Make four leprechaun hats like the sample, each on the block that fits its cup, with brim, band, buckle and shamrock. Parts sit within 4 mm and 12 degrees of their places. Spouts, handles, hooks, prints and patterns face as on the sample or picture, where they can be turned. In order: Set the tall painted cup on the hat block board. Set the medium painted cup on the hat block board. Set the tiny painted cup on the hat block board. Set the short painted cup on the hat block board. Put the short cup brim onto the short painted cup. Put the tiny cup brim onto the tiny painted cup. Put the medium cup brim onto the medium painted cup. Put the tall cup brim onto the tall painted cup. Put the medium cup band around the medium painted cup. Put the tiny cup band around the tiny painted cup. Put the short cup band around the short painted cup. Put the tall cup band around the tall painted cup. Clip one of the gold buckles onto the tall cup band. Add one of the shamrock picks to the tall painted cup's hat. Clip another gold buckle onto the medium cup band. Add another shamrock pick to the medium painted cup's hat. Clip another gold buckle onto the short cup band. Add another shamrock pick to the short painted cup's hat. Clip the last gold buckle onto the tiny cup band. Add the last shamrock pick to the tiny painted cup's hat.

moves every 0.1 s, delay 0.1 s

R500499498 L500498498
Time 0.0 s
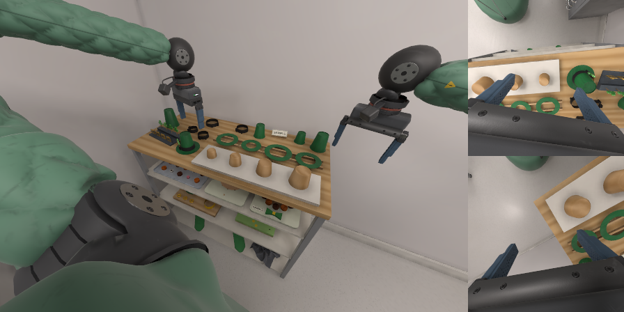C539 R593575339500600500428500569110e670537240 L461573385500600500428500569110e357487320 E543539

B502503504
B506512515
B511523530
B515533543
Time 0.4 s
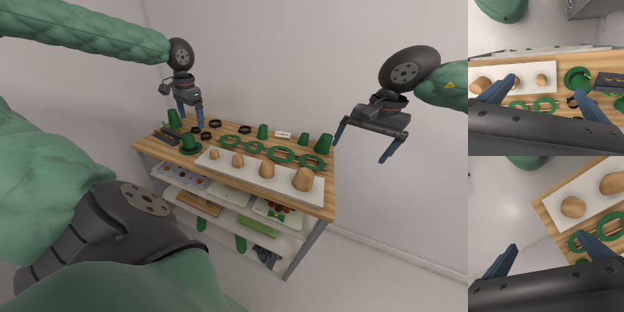C539 R592575340500600500428500569110e669537239 L461573386500600500428500569110e357487322 E543539

B519541553
B521546558
B521547560
B521546559
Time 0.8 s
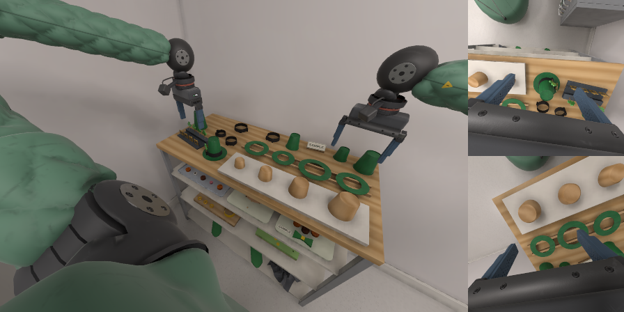C539 R592575340500600499428500569110e669537241 L461574385500600499428501569110e356487320 E543539

B518539551
B514531540
L502497496 B509520526
hold
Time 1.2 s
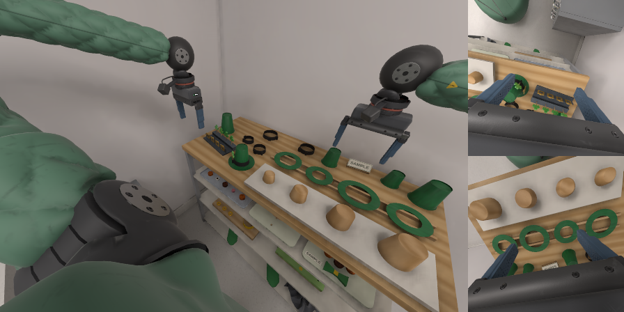C540 R593575338500600499428501569110e671537236 L462574384500600499428501569110e359486318 E543539

hold
hold
hold
hold
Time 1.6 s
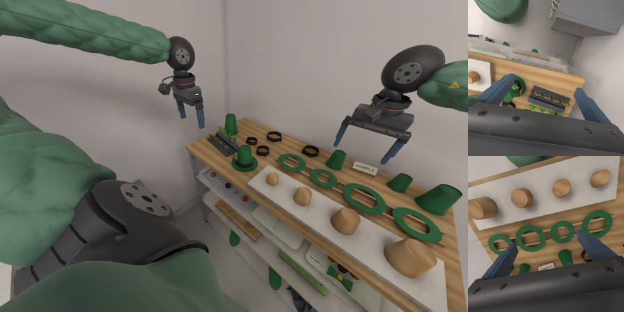C539 R593575338500600500428500569110e670537240 L462573384500600500428500569110e357486320 E543539

hold
hold
hold
R501498497
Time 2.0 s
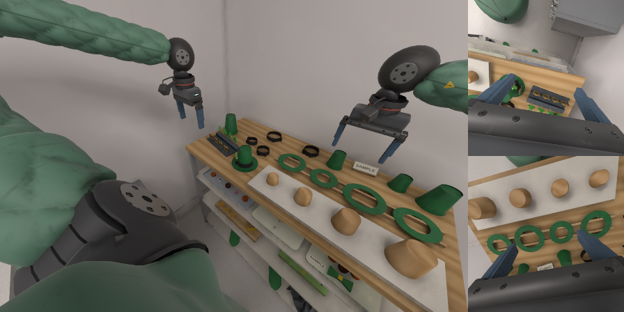C540 R593575339500600500428500569110e670537240 L461574385500600499428501569110e357487320 E543539

L500498498 E490500
E464501
E432502
E406502
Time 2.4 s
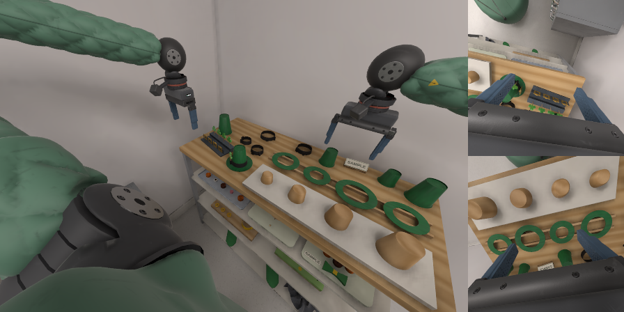C539 R588575343500600500425500566110e669537247 L455573383500600499425500566110e353487315 E541539

E401502
L501498498 E417502
E448501
hold
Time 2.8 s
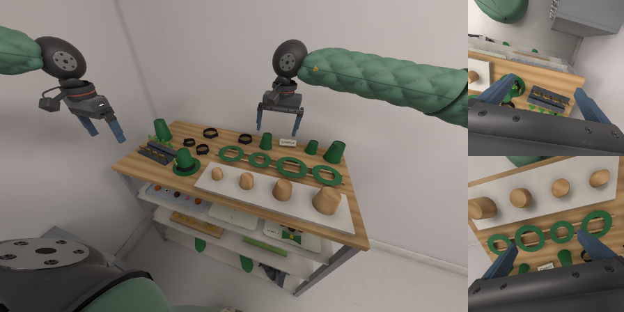C540 R534575368500600500405500531110e646537313 L396573352500600499405500530110e330486247 E517539

hold
hold
hold
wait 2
R508499497 L500500505
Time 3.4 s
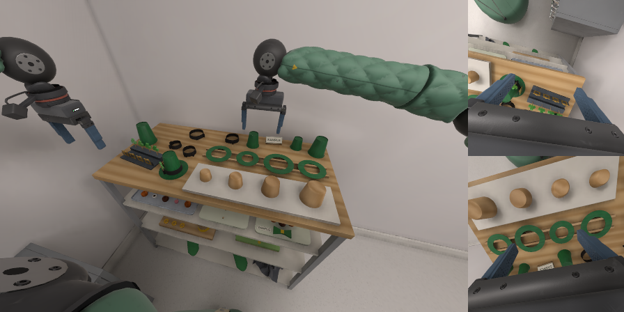C540 R526575370500600500403500525110e641537321 L389573346500600499403500525110e329486238 E514539

R518498494 L499502513
R533498491 L498505527
R545498488 L496508539500500500466
R554498486 L495511548
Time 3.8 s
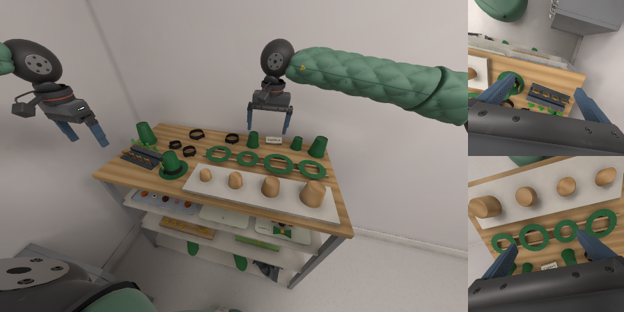C540 R533575368500600500403500525110e647538317 L388575352500600500403500525110e328488245 E514539

R556497484e538505463 L494511550e494522556
R556496484e537504461 L494511550e496522555
R556496483e535505460 L494511550e498523554
R553497485e531507462 L495510548e496531551
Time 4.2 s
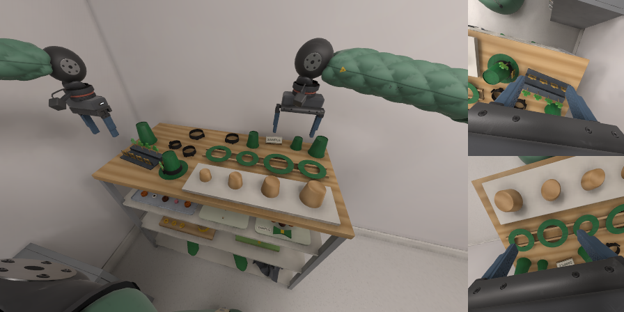C540 R555574362500600500403500525110e663540300 L385580372500600499403501525076e325496264 E514539

R549498486e527507464 L495510544e497532547
R546498487e523508467 L495509542
R545497487e521506467 L495509540
R544497488e519506467 L496508538e520489540
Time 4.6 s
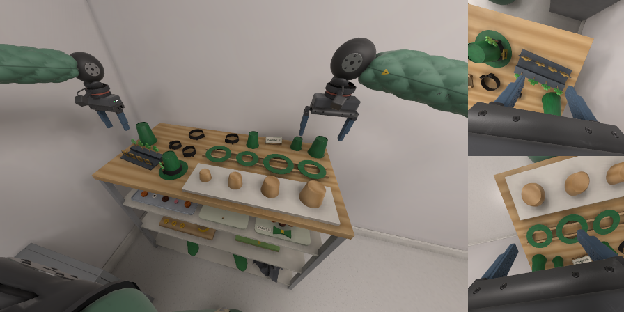C540 R573574357500600500403500525110e676542283 L383584390501600499403501525076e324507282 E514539

R547497487e519506465 L496508541e529475543
R550498486e519507463 L497508545e530479545
R553498485e518507460 L496511548e528492549
R555498485e517508459 L495514550e528499550
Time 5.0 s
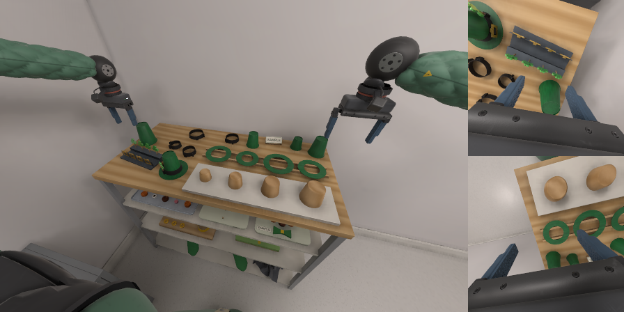C540 R595573351500600500403500525110e685545267 L381589410500600499403501525076e333501297 E514539

R555497485e515507458 L494514548e529501549
R555498485e513508460 L495514545
R558499484e512508458 L496513535
R558500484e510508460 L499509522502500501500
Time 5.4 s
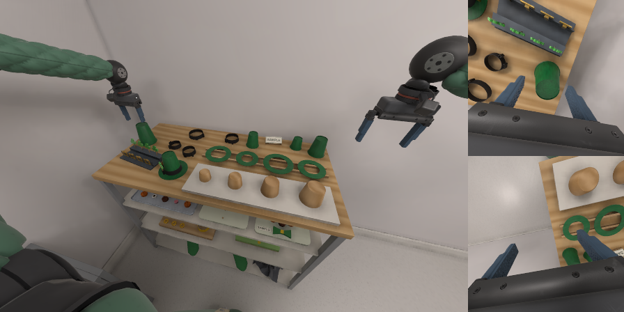C540 R617573345500600500403500525110e691547247 L378596430501600499403501525076e343501314 E514539

R557501483e508507462 L500505509
R553501484
R541503488 L500498499
R527505493
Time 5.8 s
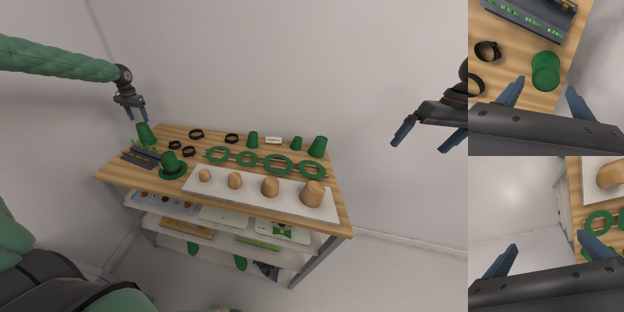C540 R640574339500600500403500525110e695550229 L377600436500600500403500525076e346502320 E514539

R513504497
R504501499
hold
hold
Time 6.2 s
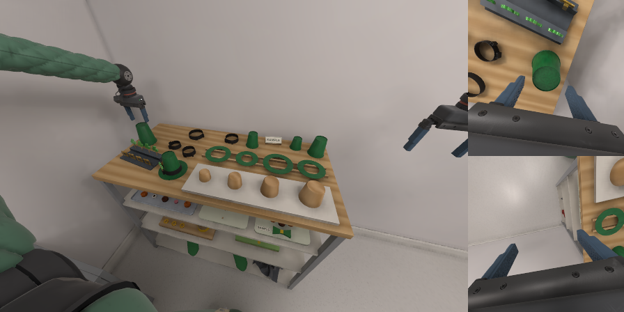C540 R648575338500600500403500525110e695551224 L378600437500600500403500525076e346502320 E514539

hold
hold
L500498498
R499498498 L499497497
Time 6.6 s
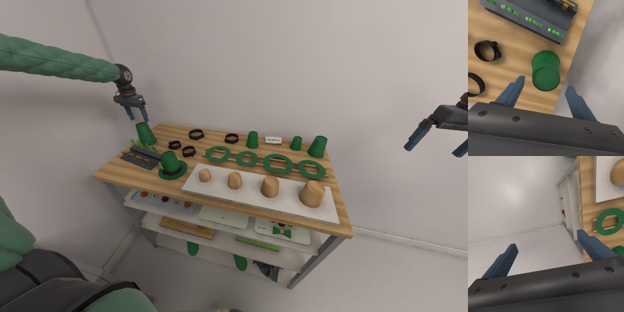C540 R648575337500600500403500525110e695551224 L378599437500600500403500525076e346502320 E514539

L499496497
hold
hold
hold
L501505499
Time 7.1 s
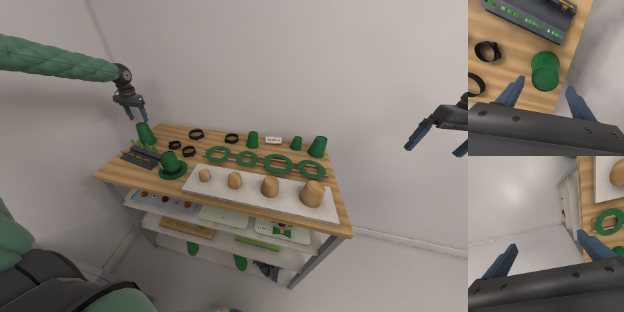C540 R647575337500600500403500525110e695551224 L377599436500600500403500525076e346502320 E514539

L501511499
L500517499
L500519499500500499500
L500516498
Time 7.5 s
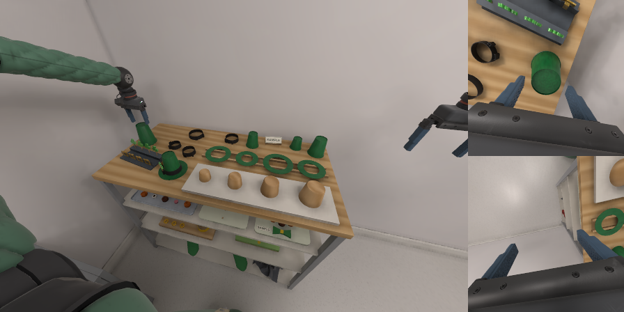C540 R647575337500600500403500525110e695551224 L377603436500600500403500525076e346504321 E514539

L500509498500500500500
hold
hold
R501499499 L500498499
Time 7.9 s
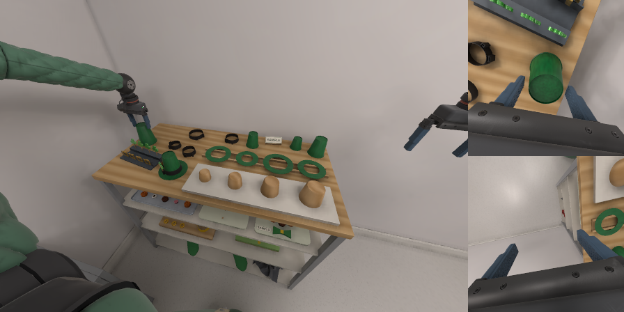C540 R647575337500600500403500525110e695551224 L378609436500600500403500525076e346506322 E514539

L500498499500500500481
hold
hold
hold
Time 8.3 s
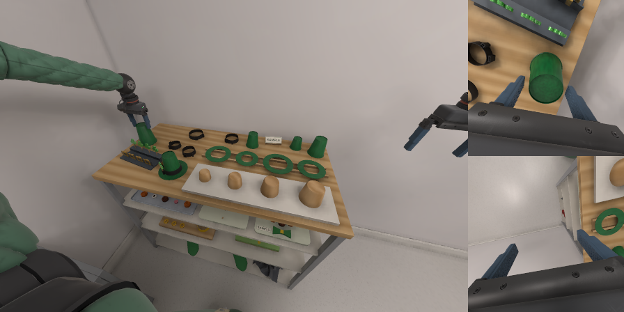C540 R647575337500600500403500525110e695551224 L378609436500600500403500525070e346506322 E514539

hold
hold
L500498499500500500497
hold
hold
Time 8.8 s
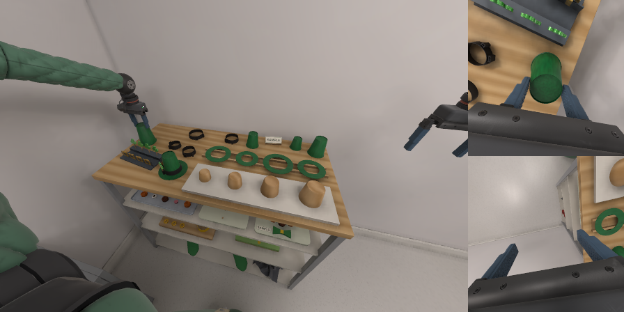C540 R647575337500600500403500525110e695551224 L377609436500600500403500525057e346506322 E514539

hold
L500492498
L500484498
L501472496
L502463494
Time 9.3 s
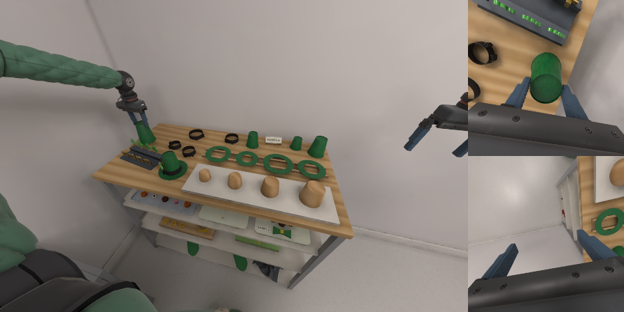C540 R647575337500600500403500525110e695551224 L377605436500600500403500525057e345505321 E514539

L503453487
L504449478e498482482
L507453466
L510461457
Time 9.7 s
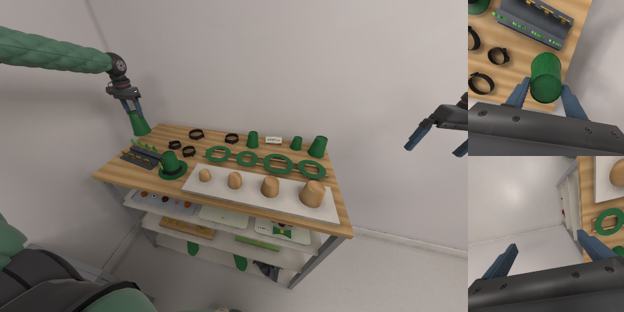C540 R647575337500600500403500525110e695551224 L379586430500600500403500525057e343499313 E514539

L511469450
L510473448
L511474447e485496465
L511475448e488495466
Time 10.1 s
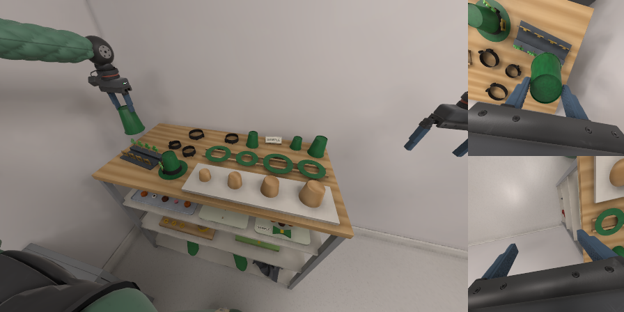C540 R648575337500600500403500525110e695551225 L383574410500600500403500525057e334497297 E514539

L512475448e489496467
L512474447e489498466
L512474447e491497466
L511475447e494495466
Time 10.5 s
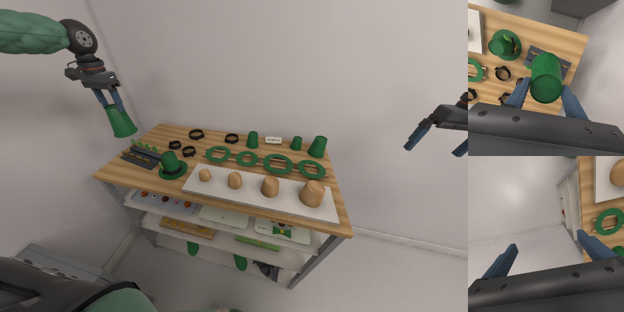C540 R648575338500600500403500525110e695551225 L388565392500600500403500525057e328496280 E514539

L511475447e496493465
L511474447e498492465
L512475449e500491466
L511477454e501491469
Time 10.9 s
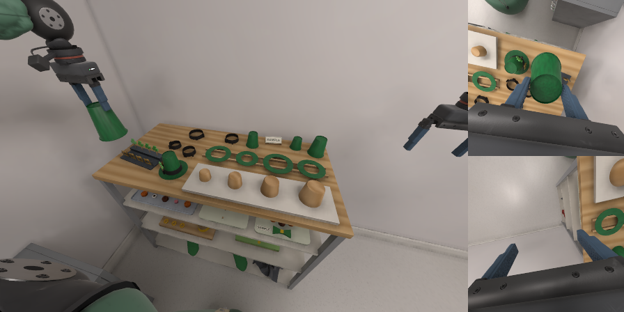C540 R648575338500600500403500525110e695551225 L392555370500600500403500525057e325494262 E514539

L508482464
L505488476
L502495489
L500498496
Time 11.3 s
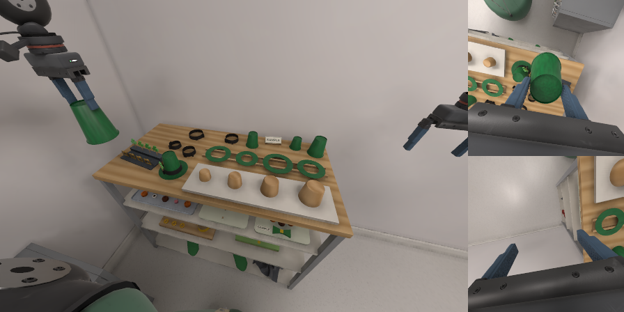C540 R648575338500600500403500525110e695551226 L396547355500600500403500525057e325492251 E514539

hold
hold
hold
hold
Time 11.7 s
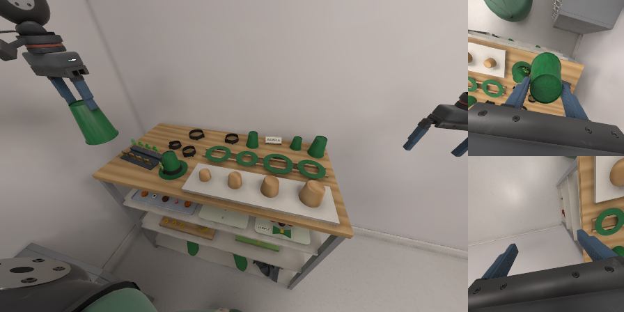C540 R648575338500600500403500525110e695551226 L396547355500600500403500525057e325492250 E514539

hold
L499500499
L499501499500500499500
L499503498500499499500e496507506
L499504498500498498500e494511507
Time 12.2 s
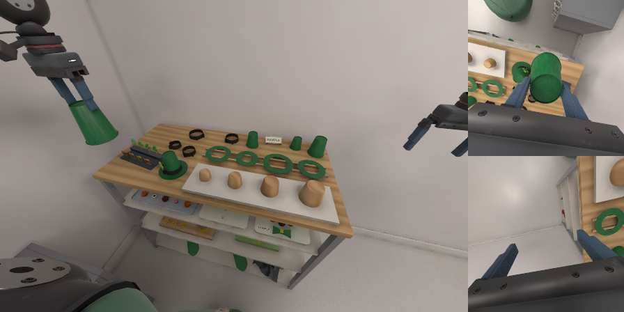C540 R648575338500600500403500525110e695551226 L396548355501600499403501525057e325492250 E514539

L498505498500498497500e493514507
L499507498500498497500e492517508
L499509498499497497500e491520509
L500510498499497496500e490524510
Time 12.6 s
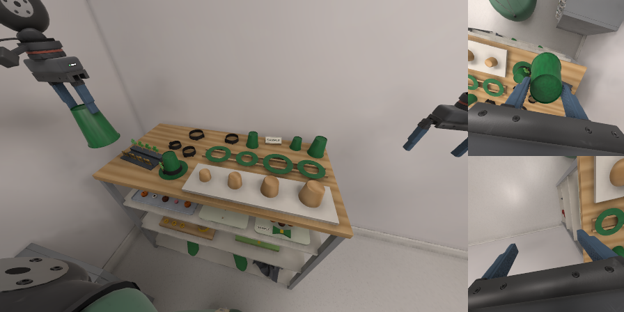C540 R648575338500600500403500525110e695551226 L395551355504600499403504522057e322498250 E514539

L501511499499497496500e489526511
L503512499499497496500e489528513
L504513499499497495500e490531515
L507514500498497495500e489535518
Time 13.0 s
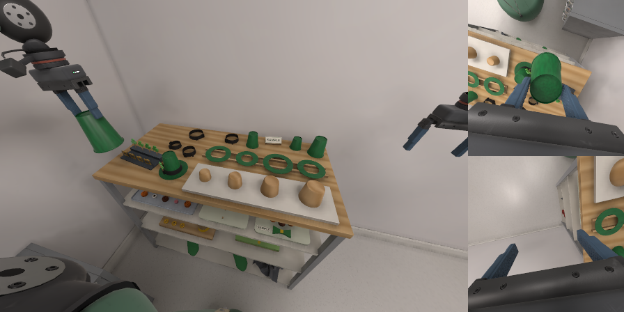C540 R648575338500600500403500525110e695551226 L396556355510599498402510518057e317508253 E514539

L509515500498497495500e489538520
L511516501498497495500e491538522
L514516501498498495500e492540524
L517515502498498495500e494542528
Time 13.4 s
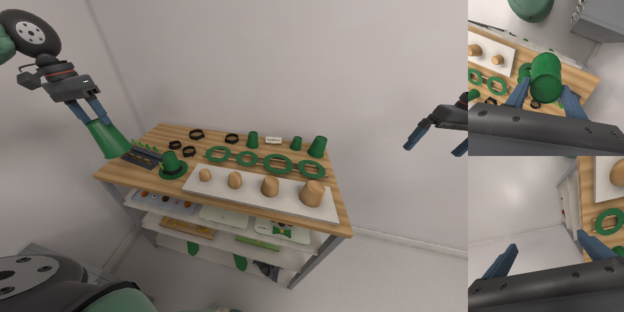C540 R648575338500600500403500525110e695551226 L400562355518598496402518513057e313522258 E514539

L521515503498498495500e496543532
L523514503497499496500e498542535
L526513503497500496500e502543540
L530512503497500496500e504541541
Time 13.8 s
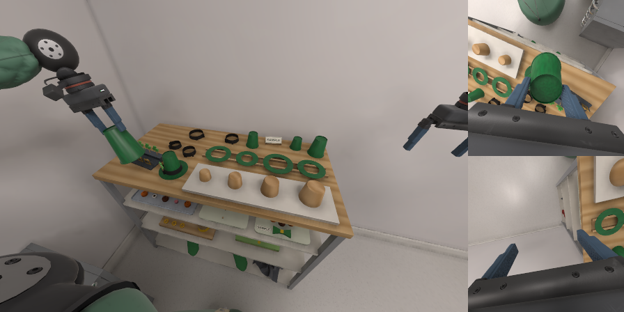C540 R648575338500600500403500525110e696551226 L408569357524597493404525510057e311538268 E514539

L532510503498500497500e506538542
L534508503498501498500
L536506503498501498500
Re499500504 L539505502498502499500e516529549
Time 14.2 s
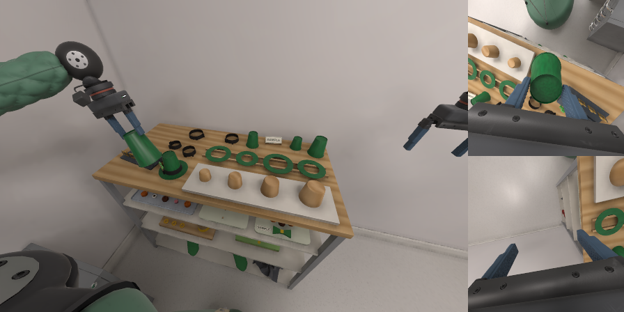C540 R648575338500600500403500525110e696551226 L421574358528595489405529509057e314552283 E514539

Re499500504 L540502501499502500500e519524550
L540500500499502501500e521519550
L541499499499502501500e525516551
L542497498500503501500e527511550
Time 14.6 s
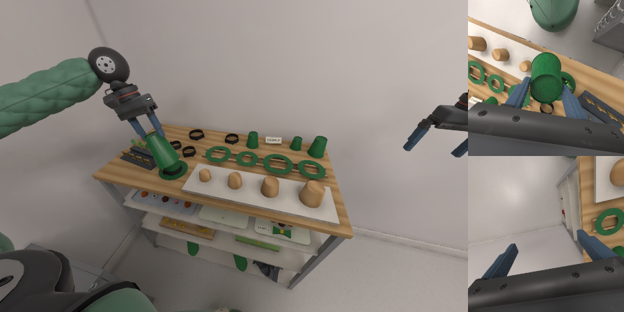C540 R648575338500600500403500525110e695551225 L437576359528595486405530511057e320561301 E514539

L541496496500503502500e528506548
L539495495501503503500e529502546
L537494494502503503500e530498543
L537493493502503504500e531496543
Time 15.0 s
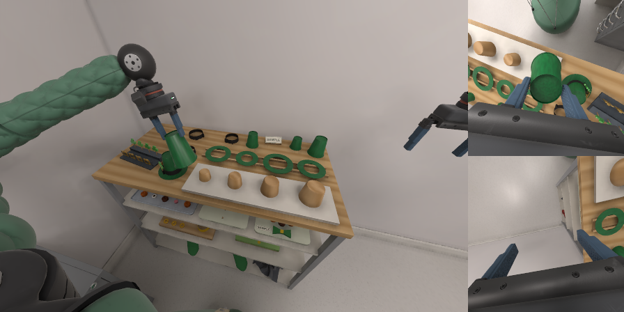C540 R647575338500600500403500525110e695551225 L454575358524596485405526515057e331564320 E514539

L535493492502503504500e533493541
L534492492502502505500e532491539
L530493492503502505500e532489535
L528493491503502505500e530488532
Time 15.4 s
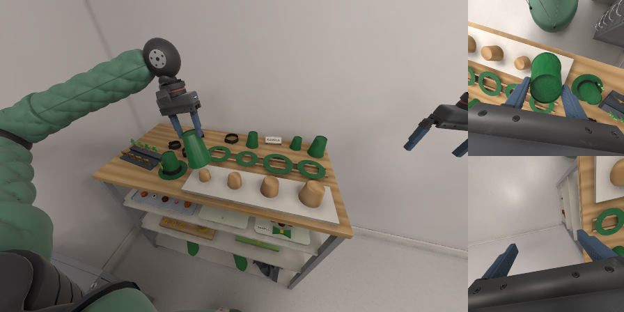C540 R647575338500600500403500525110e695551225 L467573356518597487404521519057e343560336 E514539

Re499499505 L526493491503502504500e529486528
L524492491504502504500e527485525
L520495491504501504500e527488522
L518493491503501504500e524484519
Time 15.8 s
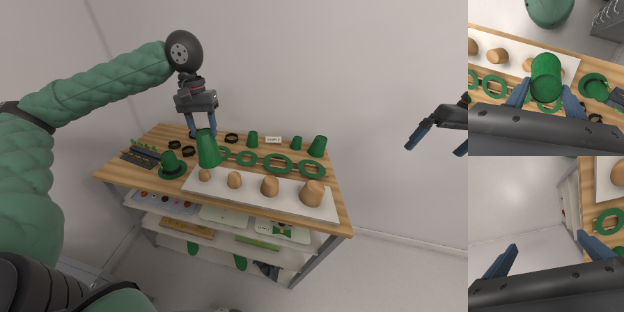C540 R647575337500600500403500525110e695550224 L480570352510599491403512523057e355553347 E514539

L516496492503501504500e523486517
L514495493503501504500e520486515
L511496494503501503500e520491513
L509496494503500502500e516491510
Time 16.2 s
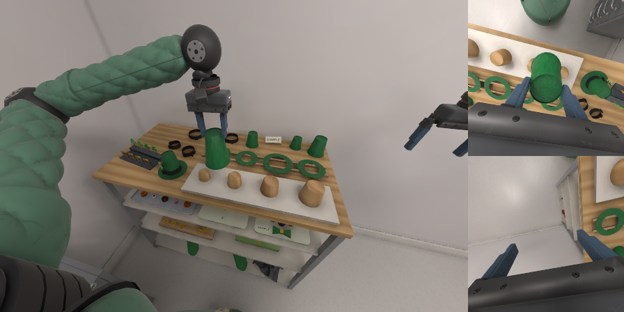C540 R647575337500600500403500525110e695550224 L487568349504600496403505525057e364547354 E514539

L507497495502500502500e512492508
L505496496
L503497497501500501500
L501498498
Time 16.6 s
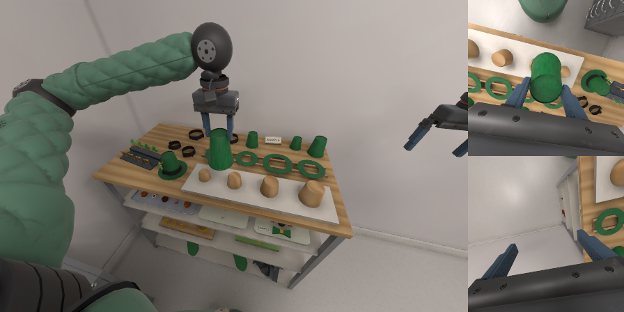C540 R647575337500600500403500525110e695550224 L490568347501600499403501525057e369543356 E514539

hold
L499499499
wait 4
L498500500
hold
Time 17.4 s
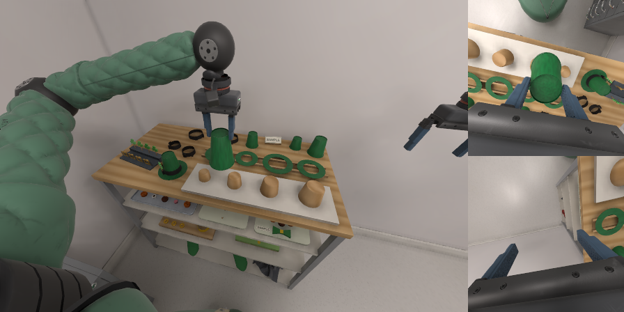C540 R647575337500600500403500525110e695550224 L491567347500600500403500525057e369542357 E514539

hold
hold
L502494499
L506490498
L518490497
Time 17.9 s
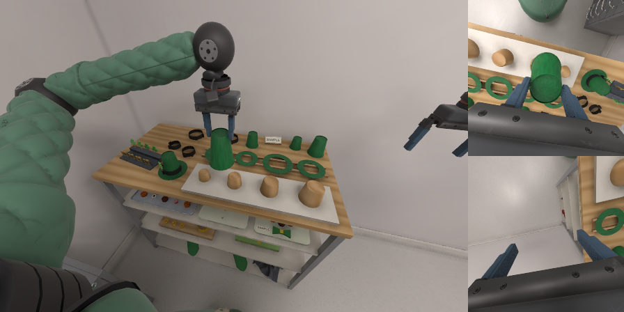C540 R647575337500600500403500525110e695550224 L492567347500600500403500525057e370542357 E514539

L531494496
L545499495
L553503495e557493526
L557506494
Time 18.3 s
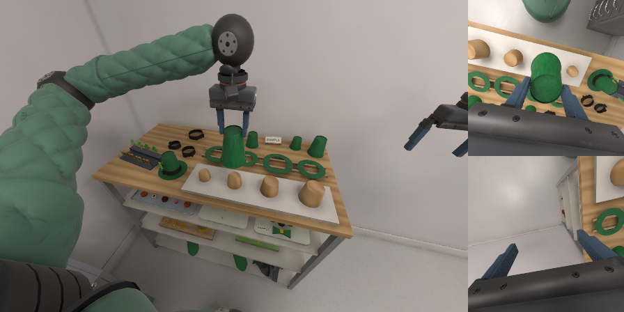C540 R647575337500600500403500525110e695550224 L504565346500600500403500525057e383539364 E514539

L555507494
L555509493
L554510493
L555510493
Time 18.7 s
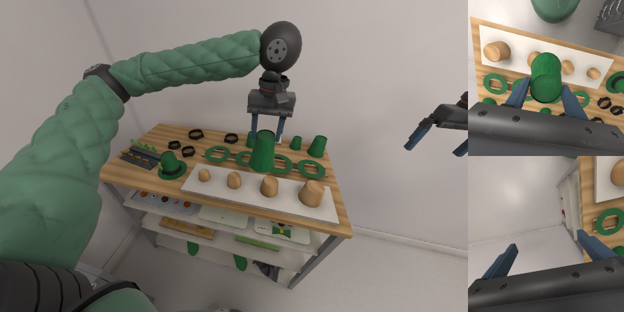C540 R647575337500600500403500525110e694550224 L527568344499600499403500525057e408537373 E514539

L556510494
L556511494501501499500
L553512494e557503504
L552513494
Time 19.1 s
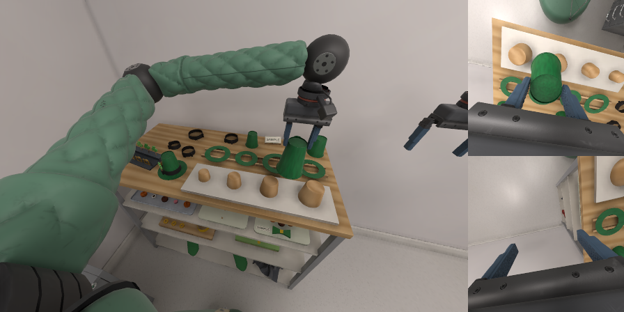C540 R647575337500600500403500525110e694550224 L551573341499600500403500525057e432538377 E514539

L547514495
L534512496
L519510498
L507505499
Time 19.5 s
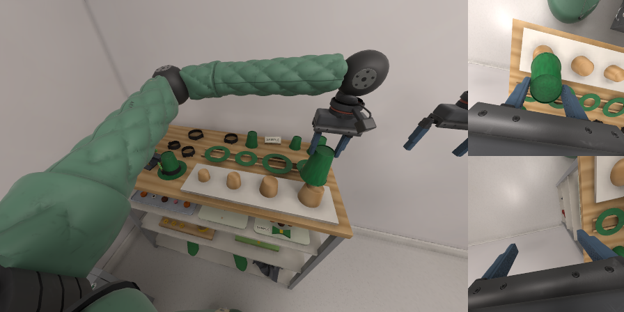C540 R646575337500600500403500525110e693550225 L570579339500600500403500526057e451539378 E514539

hold
hold
hold
hold
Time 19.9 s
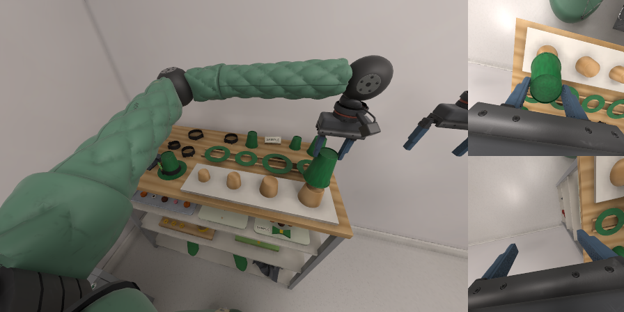C540 R646575337500600500403500525110e694550224 L573581339500600500403500526057e453540378 E514539

hold
hold
L498498500
hold
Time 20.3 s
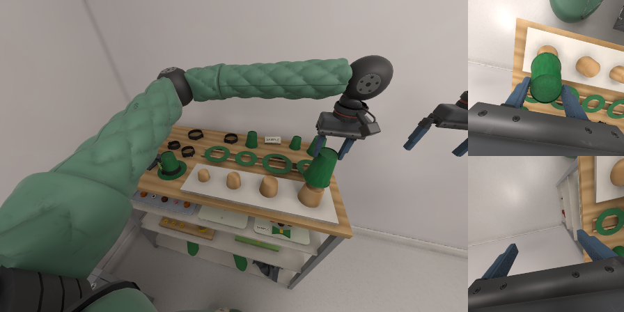C540 R646575337500600500403500525110e694550224 L573581339500600500403500526057e453540378 E514539

hold
hold
L497503494
L495509488499500500500
L495520488
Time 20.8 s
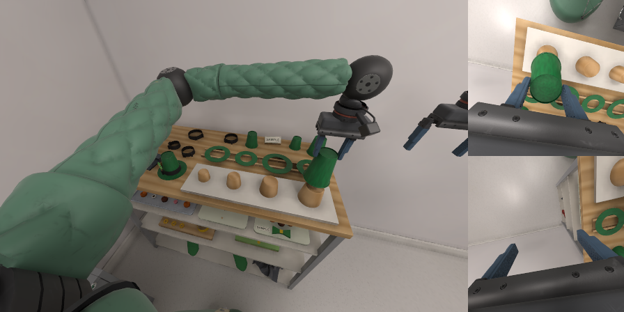C540 R646575337500600500403500525110e694550224 L572581338500600500403500526057e453540378 E514539

L496529491
L498535495
L498537497e500521502
L499529499e502518501
